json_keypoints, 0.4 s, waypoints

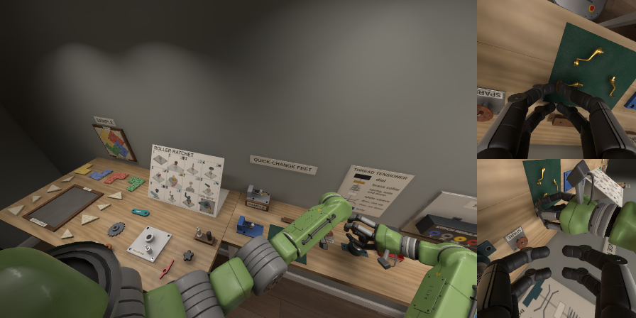R 564 -249 142, 45 75 -48, 3 52 85, 16, tips 18 -16 130, 18 16 131, -18 15 131, -18 -16 131. L 556 -123 24, 10 16 -98, -29 95 13, 1, tips 18 8 147, 18 -9 147, -18 -9 147, -18 8 147. Base. Camera 117 26 704, 77 26 -59, 32 -95 0
{"right": {"points": [510.7, -339.4, 200.2, 563.8, -258.5, 127.0, 565.0, -239.4, 157.9], "thumb": [17.9, -16.3, 130.3], "index": [18.4, 15.9, 130.6], "middle": [-18.4, 15.4, 130.7], "ring": [-18.4, -15.9, 130.8]}, "left": {"points": [544.1, -142.1, 142.3, 552.6, -112.8, 25.8, 558.5, -132.5, 23.1], "thumb": [18.4, 8.2, 146.9], "index": [18.4, -8.5, 146.8], "middle": [-18.4, -8.7, 146.9], "ring": [-18.4, 7.8, 147.0]}, "base": [0.0, 0.0, 0.000]}

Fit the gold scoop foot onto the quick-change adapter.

{"right": {"points": [510.6, -339.5, 200.3, 563.7, -258.6, 127.1, 564.9, -239.6, 157.9], "index": [18.4, 15.8, 130.7], "middle": [-18.4, 15.6, 130.8], "ring": [-18.4, -16.1, 130.9]}, "left": {"points": [545.6, -139.3, 166.2, 553.3, -111.8, 49.2, 559.4, -131.2, 46.9], "thumb": [18.4, 0.7, 143.5], "index": [18.4, 1.1, 142.5], "middle": [-18.4, 1.6, 142.5], "ring": [-18.4, -2.0, 142.6]}}
